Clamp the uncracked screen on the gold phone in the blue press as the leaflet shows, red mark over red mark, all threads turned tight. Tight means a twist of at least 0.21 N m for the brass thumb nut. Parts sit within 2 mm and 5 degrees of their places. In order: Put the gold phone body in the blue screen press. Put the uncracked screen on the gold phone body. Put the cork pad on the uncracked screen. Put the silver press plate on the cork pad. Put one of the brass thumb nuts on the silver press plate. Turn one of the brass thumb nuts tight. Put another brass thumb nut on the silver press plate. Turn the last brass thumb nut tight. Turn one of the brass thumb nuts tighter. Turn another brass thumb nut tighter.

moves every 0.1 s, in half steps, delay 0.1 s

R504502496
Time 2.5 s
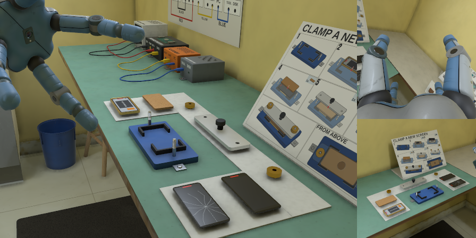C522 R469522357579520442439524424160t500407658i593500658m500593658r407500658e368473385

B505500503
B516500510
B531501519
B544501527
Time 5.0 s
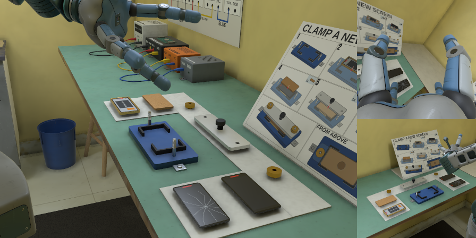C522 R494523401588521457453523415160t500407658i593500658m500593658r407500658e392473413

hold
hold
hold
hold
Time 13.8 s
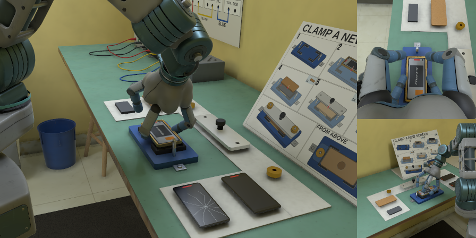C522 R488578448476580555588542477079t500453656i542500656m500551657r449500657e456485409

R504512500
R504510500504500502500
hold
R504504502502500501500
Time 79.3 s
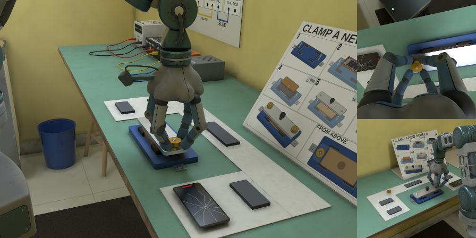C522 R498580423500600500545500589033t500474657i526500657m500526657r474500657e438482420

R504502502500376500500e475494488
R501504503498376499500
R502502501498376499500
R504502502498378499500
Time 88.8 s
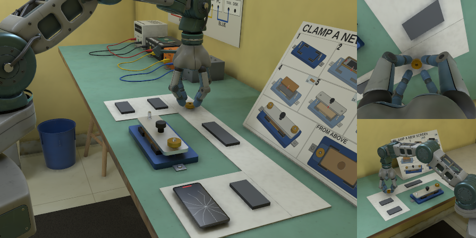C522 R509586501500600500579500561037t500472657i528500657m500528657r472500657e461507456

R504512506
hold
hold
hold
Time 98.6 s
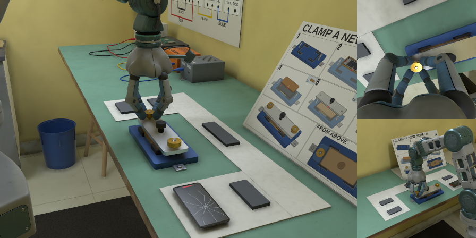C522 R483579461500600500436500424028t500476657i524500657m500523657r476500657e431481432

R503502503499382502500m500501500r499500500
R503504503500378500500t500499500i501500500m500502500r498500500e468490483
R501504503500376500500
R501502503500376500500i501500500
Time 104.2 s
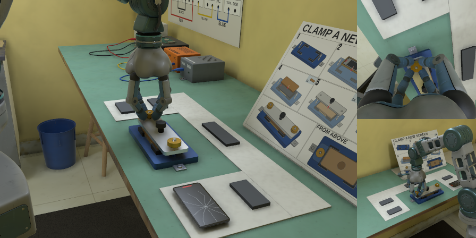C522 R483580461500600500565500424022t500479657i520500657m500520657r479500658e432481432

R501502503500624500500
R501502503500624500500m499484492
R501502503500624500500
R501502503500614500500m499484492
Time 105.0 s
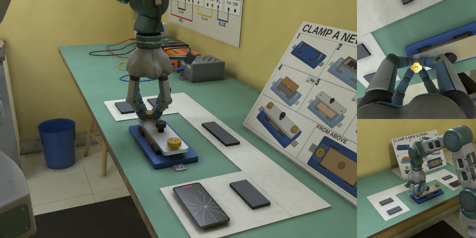C522 R483580461500600500433500426022t500479657i520500657m500520657r479500658e432481432

R501502503498500499500m499484492
Rm498484492
Rm498484492
Rm498484492
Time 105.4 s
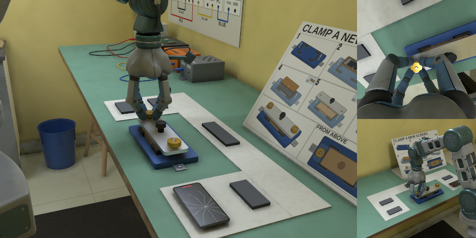C522 R483580461500600499432500426022t500479657i520500657m500520657r479500658e432481433

R501502503500498500500t500505498i493500497m499492497r509500497
Rt500499500i501500500m500499500r501500500
R501502503500496500500t500498500i502500500m500502500r498500500
Rt500496500i504500500m500504500r496500500
R504504502500470500500m500504499r496500499
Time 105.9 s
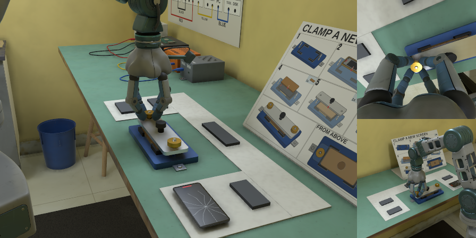C522 R482580461501600500434500425026t500477658i523500658m500522658r477500658e431481433

R504502502499424502500e473490482
R506502502499390502500i502500500m500502500r498500500
R503502503500378500500r499500500
R503504503500376500500m500501500
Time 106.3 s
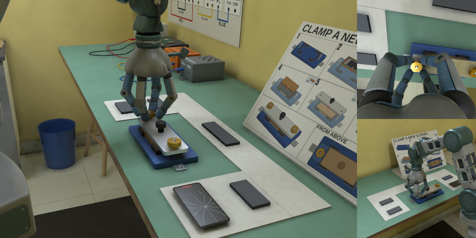C522 R482580461500600500485500401032t500474658i526500658m500525657r474500658e431481433

R504502502500376500500
R504502502499376502500
R504502502499378502500
R503504503499378502500
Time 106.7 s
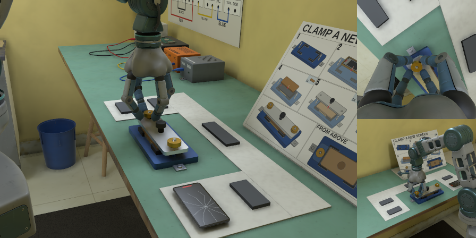C522 R483579461500600500568500426033t500474658i526500658m500526657r474500658e432480432

R503504503500376500500e471488482
R504502502500376500500
R503502503500376500500
R503502503499376502500
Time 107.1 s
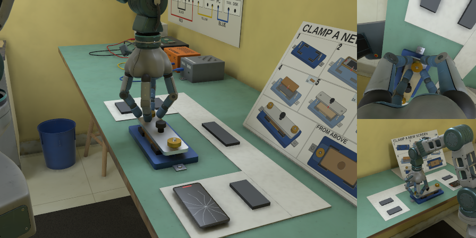C522 R482579461501600500600499506033t500474658i526500658m500526657r474500658e432480432

R504504502499376502500
R502502501500376500500
R504502502500376500500
R503504503498378499500e472488484
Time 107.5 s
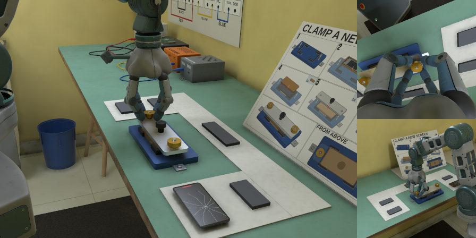C522 R482580461500600500557499582033t500474658i526500658m500526657r474500658e433479431

R503504503498378499500
R501502503500376500500
R504502502499376502500
R506502502499376502500
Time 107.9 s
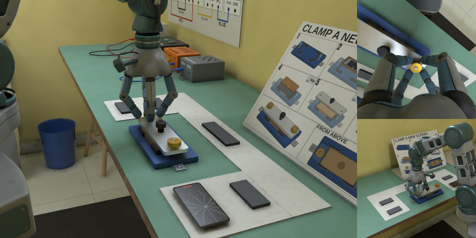C522 R483580461500600500472500596033t500474658i526500658m500526657r474500658e434479431

R503502503498376499500
R503502503500376500500
R502504501500376500500e472486478
R504502502500378500500
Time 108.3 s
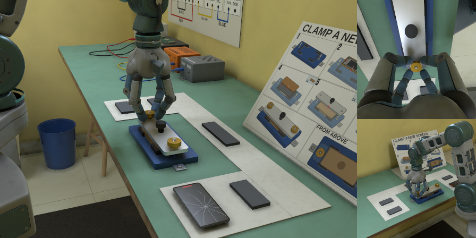C522 R483580461500600500408500538033t500474658i526500658m500526657r474500658e436478430

R501502503500376500500
R503502503500402500500
R504504502500450500500
hold
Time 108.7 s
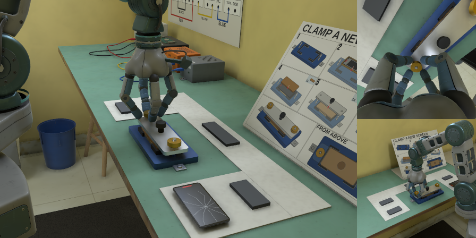C522 R483580461500600500407500464033t500474658i526500658m500526657r474500658e437477429

hold
hold
Rt500505500i495500500m500495500r505500500
R503502503500502500500
R503502503500504500500t500505500i494500500r505500500
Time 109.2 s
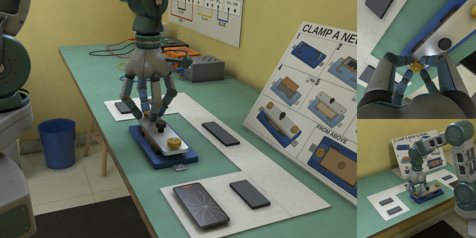C522 R483580461500600500407500462031t500475658i526500658m500525657r475500658e437477429

R504502502499512502500t500502500i499500500m500499500r501500500
R504502502499552502500t500505497i493500497m500494497r507500497
R504504502500596500500t500509495i488500494m500488494r513500494
R501502503500618500500t500511495i485500492m500484492r516500492
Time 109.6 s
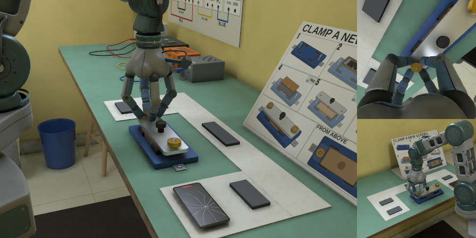C522 R483580461500600500403500478026t500478658i522500658m500523657r477500658e437477429

R501502503500622500500t500509496m500486493
R501502503500624500500
R501502503500624500500i487500494e461496489
R503502503500624500500m500487494
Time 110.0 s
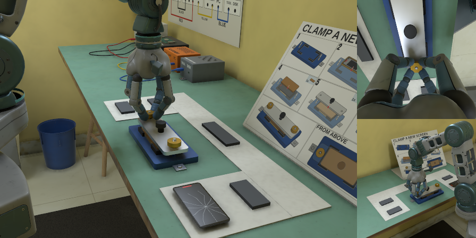C522 R483580461500600500420500560023t500479657i520500657m500521656r479500657e435478430

R504502502500624500500
R504502502500624500500
R504502502500624500500
R504502502500624500500
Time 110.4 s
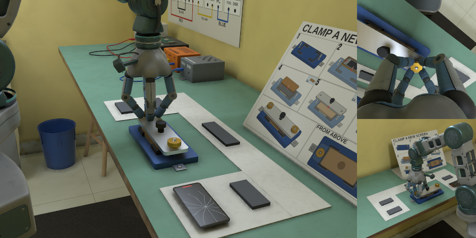C522 R483580461501600500497500600023t500479657i521500657m500521656r479500657e434479431

R504502502500624500500
R504502502500624500500
R502502501502624501500
R502502501502624501500
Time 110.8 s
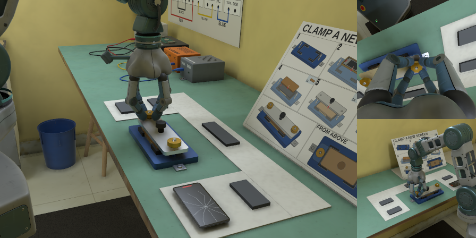C522 R483580461501600499576500565023t500479657i521500657m500521656r479500657e433479432

R502502501500624500500
R502502501500624500500
R502502501500624500500e465494486
R502502501500624500500
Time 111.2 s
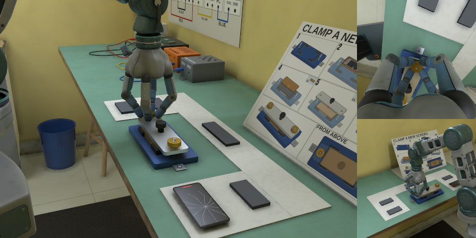C522 R483580461500600500598499482023t500479657i521500657m500521657r479500657e433480432

R502502501500624500500
R502502501500624500500
R502502501500624500500
R502502501500624500500
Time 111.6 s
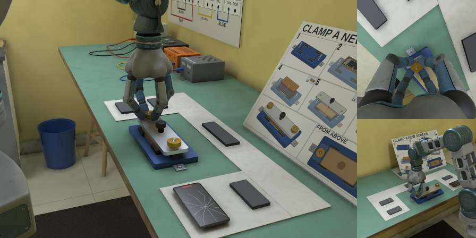C522 R483580461500600500547500412023t500479657i521500657m500521656r479500657e432481433

R502502501500624500500
R502502501500624500500
R502502501500616500500
R502502501500574500500
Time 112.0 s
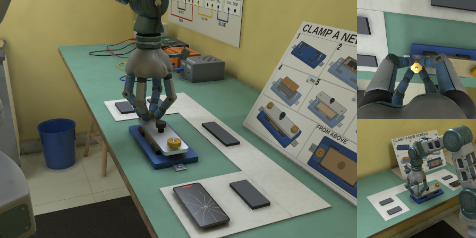C522 R483580461500600500461500408023t500479657i521500657m500521656r479500657e432481433

R501502503500528500500
hold
R502502501500500500500
hold
Rt500504498i493500497m500493497r507500497
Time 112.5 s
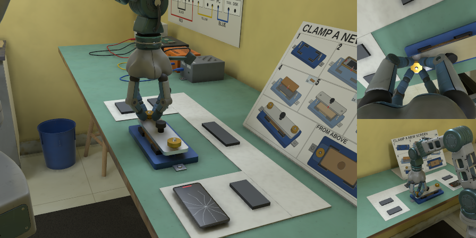C522 R483580461500600500433500426023t500479657i521500657m500521656r479500657e432481433

R501502503500498500500t500501500i501500500m500501500r501500500
Rt500498500i502500500m500502500r498500500
R501502503499496502500t500497500i503500500m500503500r497500500
R504502502499470502500
R504502502500424500500m500501500e471490482
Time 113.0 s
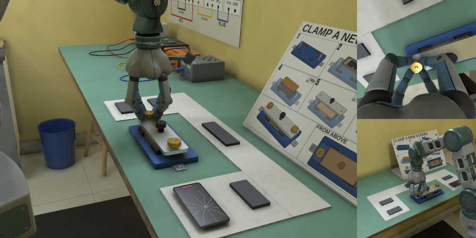C522 R482580461500600500434500425028t500476657i523500657m500523657r477500657e432481433

R504502502500390500500
R501502503500378500500
R503502503500378500500
R506502502500376500500
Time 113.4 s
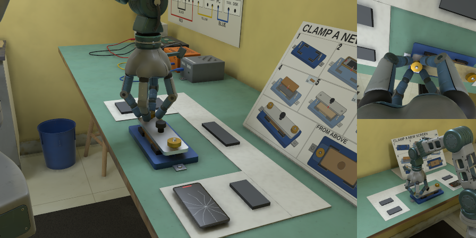C522 R482580461500600500496500400030t500475657i525500657m500524657r475500657e432481432

R504502502500376500500t500499500i501500500m500501500r499500500
R504504502500376500500
R503502503500376500500i501500500
R503502503498376499500t500499500i501500500m500501500r499500500
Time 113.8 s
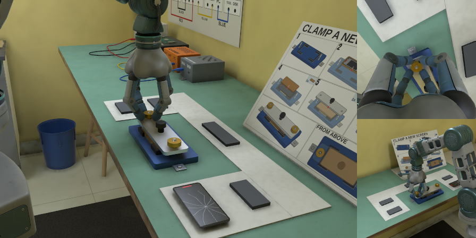C522 R483580461500600500575500434031t500475657i525500657m500525657r475500657e432480432

R503502503497376501500m500501501e472488484
R504504502499378502500m500501501
R501502503499376502500
R504502502500376500500
